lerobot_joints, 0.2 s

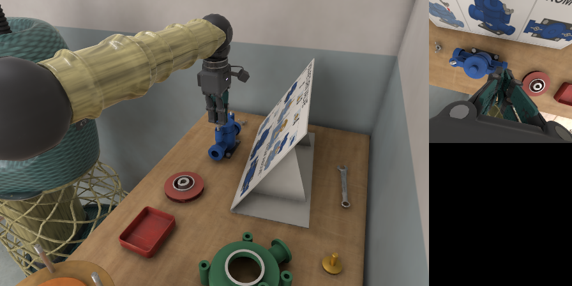R joints 114 28 80 110 110 84 -89, 633 31 155, 0 0 -100, -21 -98 0, 2. Torso joints 464. Camera 798 -664 569, -20 79 -58, 97 22 -4
{"j1.pos": 114.3, "j2.pos": 28.0, "j3.pos": 79.6, "j4.pos": 109.9, "j5.pos": 110.4, "j6.pos": 84.0, "j7.pos": -89.1, "grip.pos": 2, "t1.pos": 463.8}

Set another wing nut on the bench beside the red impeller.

{"j1.pos": 114.3, "j2.pos": 31.9, "j3.pos": 78.8, "j4.pos": 110.3, "j5.pos": 109.8, "j6.pos": 84.7, "j7.pos": -92.5, "grip.pos": 0, "t1.pos": 463.7}
